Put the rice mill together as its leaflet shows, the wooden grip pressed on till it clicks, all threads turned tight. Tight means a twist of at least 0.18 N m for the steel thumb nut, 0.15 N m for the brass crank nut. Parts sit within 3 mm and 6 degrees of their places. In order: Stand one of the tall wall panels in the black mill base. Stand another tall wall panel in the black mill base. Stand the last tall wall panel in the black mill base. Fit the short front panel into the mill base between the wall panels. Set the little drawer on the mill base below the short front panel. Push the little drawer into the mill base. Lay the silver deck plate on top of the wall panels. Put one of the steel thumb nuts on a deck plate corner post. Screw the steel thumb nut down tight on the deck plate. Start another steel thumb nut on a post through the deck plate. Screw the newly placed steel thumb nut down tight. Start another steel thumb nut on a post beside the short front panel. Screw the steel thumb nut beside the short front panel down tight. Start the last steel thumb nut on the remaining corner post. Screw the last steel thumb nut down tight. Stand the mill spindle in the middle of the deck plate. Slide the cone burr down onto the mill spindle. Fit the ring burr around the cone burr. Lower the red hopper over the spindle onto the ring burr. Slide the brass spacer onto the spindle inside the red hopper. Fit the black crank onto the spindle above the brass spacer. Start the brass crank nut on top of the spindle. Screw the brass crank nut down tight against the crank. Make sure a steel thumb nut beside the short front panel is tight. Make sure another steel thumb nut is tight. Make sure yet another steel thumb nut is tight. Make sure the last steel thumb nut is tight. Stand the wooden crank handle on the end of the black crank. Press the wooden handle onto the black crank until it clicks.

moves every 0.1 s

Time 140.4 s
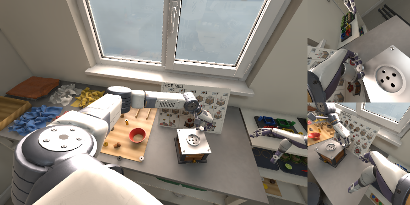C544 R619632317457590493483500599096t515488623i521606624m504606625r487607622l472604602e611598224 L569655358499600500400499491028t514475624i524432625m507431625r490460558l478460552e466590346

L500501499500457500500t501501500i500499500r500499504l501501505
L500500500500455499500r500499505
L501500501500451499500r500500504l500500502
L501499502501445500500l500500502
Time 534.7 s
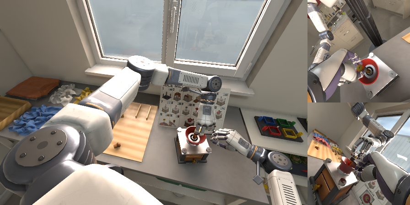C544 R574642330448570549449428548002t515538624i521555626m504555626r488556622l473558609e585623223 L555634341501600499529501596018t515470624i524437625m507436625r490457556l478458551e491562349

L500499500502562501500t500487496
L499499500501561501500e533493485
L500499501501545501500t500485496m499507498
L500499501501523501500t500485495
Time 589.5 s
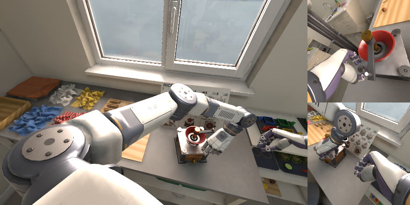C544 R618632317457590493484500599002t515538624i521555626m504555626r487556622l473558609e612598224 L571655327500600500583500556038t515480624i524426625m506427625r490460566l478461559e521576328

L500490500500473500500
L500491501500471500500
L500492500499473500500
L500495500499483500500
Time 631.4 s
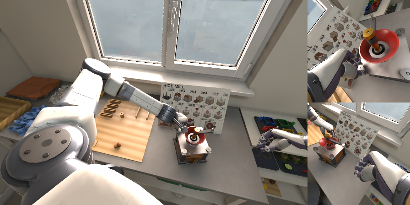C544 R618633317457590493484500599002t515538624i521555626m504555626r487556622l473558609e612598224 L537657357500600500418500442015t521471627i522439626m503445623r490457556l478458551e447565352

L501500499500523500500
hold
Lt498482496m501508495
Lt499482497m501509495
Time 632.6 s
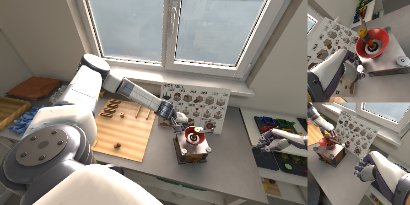C544 R618633317457590493484500599002t515538624i521555626m504555626r487556622l473558609e612598224 L538657357500600500408500460030t514479626i522431626m502438623r490458557l478459551e447562353

Lt501497499i502501500m503495501r500501504l500501503
Lt500496499i501503500m503503500r500500503l500499504
Lt500497500m503504500r500500502l501501504
L500500500500497500500r500500502l501501504
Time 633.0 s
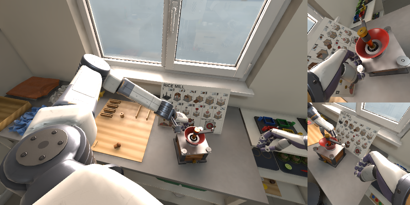C544 R618633317457590493484500599002t515538624i521555626m504555626r487556622l473558609e612598224 L538657356500600500408500460032t515477624i524430625m505430625r490460562l478460557e447562353

L499500501500492500500r500500502
L499500500500481500500r500500502e499510499
L498500500500469500500r500500502
L500500500501461500500
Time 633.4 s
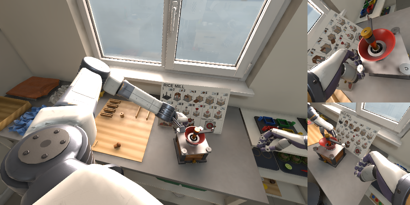C544 R618633317457590493484500599002t515538624i521555626m504555626r487556622l473558609e612598224 L537656357500600499420499440032t515477625i523430625m507430625r490460565l479461560e447565352

L500500500501457500500e519519500
L501500499501465500500
L500500500500481500500
L500500500500494500500
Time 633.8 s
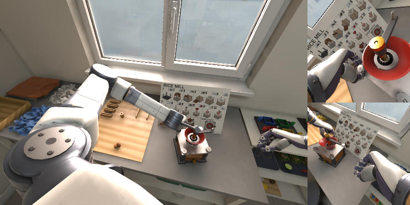C544 R618633317457590493484500599002t515538624i521555626m504555626r487556622l473558609e612598224 L537656357500600500453500412032t515477625i523430625m507430625r490460566l479461560e453571352

hold
hold
hold
hold
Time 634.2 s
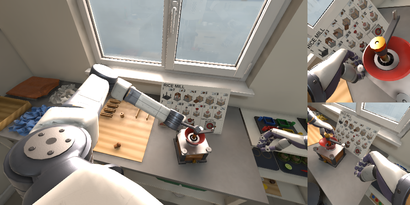C544 R618633317457590493484500599002t515538624i521555626m504555626r487556622l473558609e612598224 L537656356500600500454500411032t515477625i523430625m507430625r490460566l479461560e453571352

L501500500500490500500t500494499i500504500m500504500
L500500499500482500500e514504501
L500501499500484500500t500495500i500504500m500504500
Lt500497500i500505500m500504500
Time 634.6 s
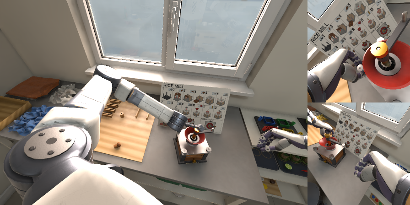C544 R618633317457590493484500599002t515538624i521555626m504555626r487556622l473558609e612598224 L537656356500600500469500405023t515472624i523434625m507434625r490460566l479461560e456572352

Lt500500501m500504500
Lt501500500i500502500m500501500
L500500500t502482494i499507497m499506497r500500499l500500499
Lt504465485i498515494m499514493r500500497l500500497
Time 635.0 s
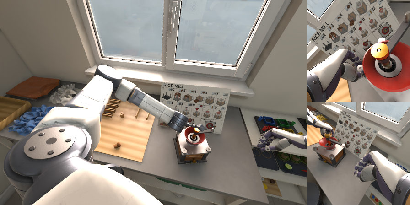C544 R618633317457590493484500599002t515538624i521555626m504555626r487556622l473558609e612598224 L537656356500600500470500405020t515472625i524436626m507437625r490460566l479461560e457572352

Lt505458478i497520491m499518491l501500497
Lt506459478i497522491r500500497
Lt506459478i496523491m499518492r500500497l501499497
Lt506460479i496522491m499517492
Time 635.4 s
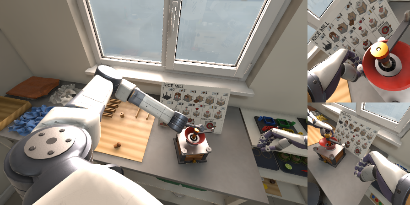C544 R618632317457590493484500599002t515538624i521555626m504555626r487556622l473558609e612598224 L537656356500600500470500405015t515468624i525437625m506439624r490460562l479461556e457572352

Lt505464482i496520492m499515493r500500497l500500498
L501499501500511500500t507459478i497522491m499517491r500500497l500500498
L502499501500532500500t507458476i496523490m499518490l500500498
L501499501500549500500r499499498l500499498e470482499
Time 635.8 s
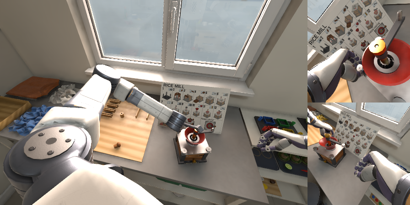C544 R618633317457590493484500599002t515538624i521555626m504555626r487556622l473558609e612598224 L537656356500600500455500411013t515468623i526440624m503440623r491460558l479460553e454571352

L500499502500558500500t506458476i495520491
L501499503500548499500l500499499
L502498503500528499500t502460477i492519492m504515492r500499499l500499499
hold
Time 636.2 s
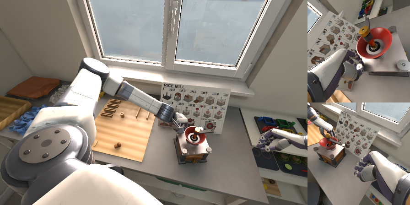C544 R619633317457590493484500599002t515538624i521555626m504555626r487556622l473558609e612598224 L537657356500600500414500449007t523463622i528439624m501443622r490459557l478459552e447564352

hold
Lt496464479r500498499
Lt497473486i494518493m502513493r500499500
Lt498490496i498506498m501504498
Lt500501500i500499500m500499500r500501500
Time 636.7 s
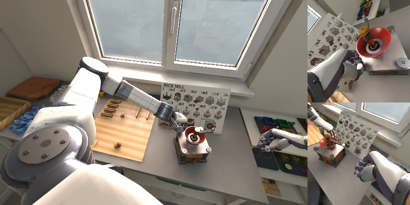C544 R619633317457590493484500599002t515538624i521555626m504555626r487556622l473558609e612598224 L537657356500600500412500452009t526463622i528436625m502442623r490458556l478459551e446564352

Lt500503500i500496500m500496500r500501500
Lt499503500i500495500m499494501
Lt493508501i498493500m500488502r500500503l500500503
Lt490509501i497497500m502491502r500501504l500501503
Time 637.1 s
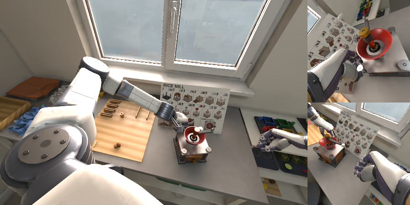C544 R618633317457590493484500599002t515538624i521555626m504555626r487556622l473558609e612598224 L537656356500600500412500452022t525471623i528431625m502436624r490459557l478459552e446564352

Lt488509501m503495501r500501507l501502506
Lt492504500i498501500m503499500
Lt498500500m502500500r500500504l500500503
L500501500500499500500t501498500l500500502
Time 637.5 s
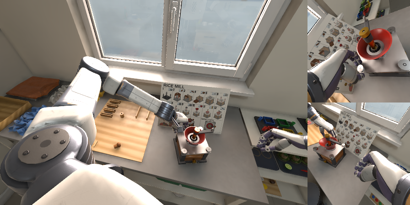C544 R618633317457590493484500599002t515538624i521555626m504555626r487556622l473558609e612598224 L538656357500600500412500452033t514478624i524430625m505430625r490460564l479461557e446564352

L500500499500494500500r500500502l500500502e501502500
L500500499500487500500
L500500499500478500500
L500501500500470500500e510514500
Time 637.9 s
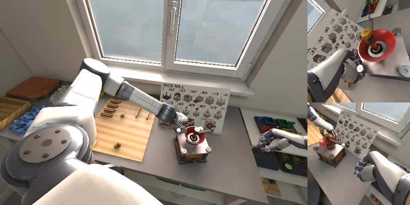C544 R618633317457590493484500599002t515538624i521555626m504555626r487556622l473558609e612598224 L537656356500600500420500439031t515476624i524430625m506430625r490460566l479461559e447566352

L500500500500466500500
L500500500501469500500
L500500500501480500500
L500500499500491500500
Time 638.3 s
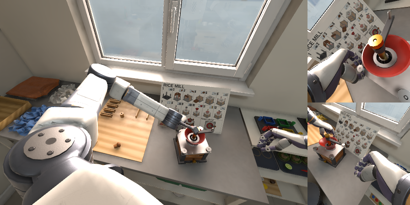C544 R618633317457590493484500599002t515538624i521555626m504555626r487556622l473558609e612598224 L537656356500600500449501414031t515476624i524430625m506430625r490460566l479461559e451571352

hold
hold
hold
L500500501500497500500t500497500i499502500m500501500
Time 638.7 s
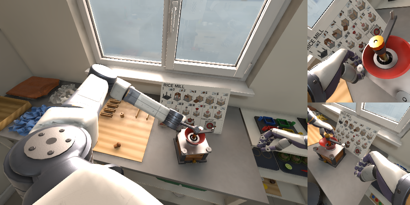C544 R619632317457590493484500599002t515538624i521555626m504555626r487556622l473558609e612598224 L537656356500600500451500413031t515476624i524430625m506430625r490460566l479461559e452571352

L499500502500493500500t501486497i499507499m500506498r500500498l500500498
Lt500494499i499503499m500503499r499500500l501500500e505498501
Lt501485496i499507498m500507498r500500498l500500498
L500499501501499500500t500504501i501498501m500498502r500500501l500500501
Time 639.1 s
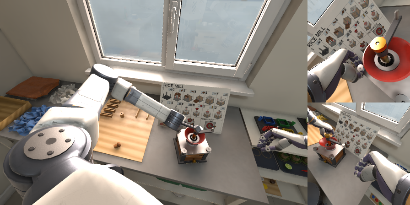C544 R618633317457590493484500599002t515538624i521555626m504555626r487556622l473558609e612598224 L537656357500600500456500410020t515470623i523435624m506435624r490460565l479461558e453571352

Lt500505501i501497501
Lt499506501i501497501
Li500499500
Lt499500500
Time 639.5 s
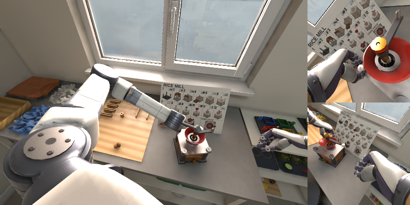C544 R618633317457590493484500599002t515538624i521555626m504555626r487556622l473558609e612598224 L537656357500600501457501410028t515476624i524432625m506433626r490460566l478461559e453571352

Lt500499500
hold
L499501499
hold
hold
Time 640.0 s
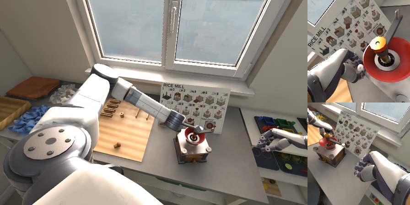C544 R618633317457590493484500599002t515538624i521555626m504555626r487556622l473558609e612598224 L537656356500600501457501410027t515475624i524432625m506433626r490460566l478461559e453571352

hold
Lt501492500i497507500m498494499
Lt503478497i497518494
Li498519493
Lt504473493i499519493
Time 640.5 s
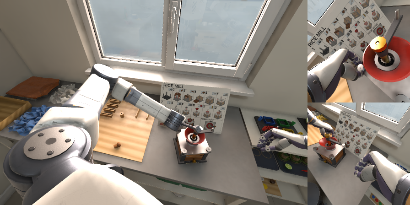C544 R618633317457590493484500599002t515538624i521555626m504555626r487556622l473558609e612598224 L537656356500600501457501410023t515469625i522436625m504427625r490460566l478461559e453571352

Lt504467489i499518493
Lt504462485
Lt504461483
Li497521492
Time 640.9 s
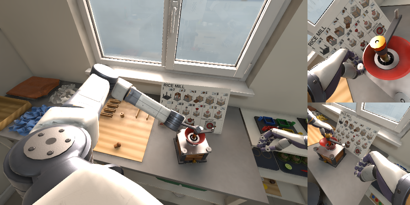C544 R619632317457590493484500599002t515538624i521555626m504555626r487556622l473558609e612598224 L537656356500600500457500410020t516465626i524433626m504427625r490460566l478461559e454571353

hold
L502500504500501500500
hold
hold
hold
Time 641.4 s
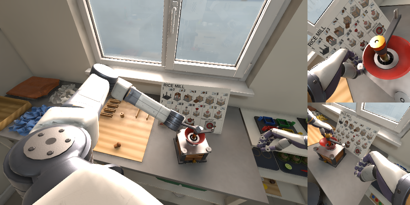C544 R619632317457590493484500599002t515538624i521555626m504555626r487556622l473558609e612598224 L536656356500600500457500410020t515464626i524432626m504427625r490460566l478461559e453571353

L502500504500509500500
L503500504500516500500
L502500504501515499500
L503500503501507499500
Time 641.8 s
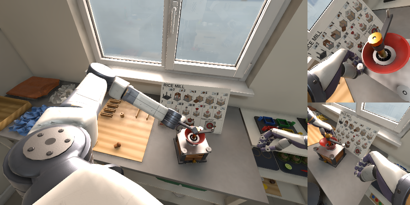C544 R619632317457590493484500599002t515538624i521555626m504555626r487556622l473558609e612598224 L537656356500600500445499417020t516464626i524433625m504427625r490460566l478461559e451569353

hold
hold
hold
Lt502482494i498511497
L501500507t501500500i500499500
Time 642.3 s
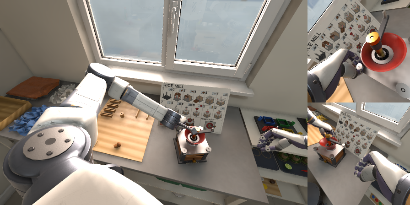C544 R618632317457590493484500599002t515538624i521555626m504555626r487556622l473558609e612598224 L537656356500600500443500418018t515463625i524434625m504427625r490460566l478461559e450570353

Lt500502500i500498500m500498500
Lt500503499i500495500m500495500
L500501503500500500500t499507498i500494500m500495500
Lt499509498i500498500m501499500
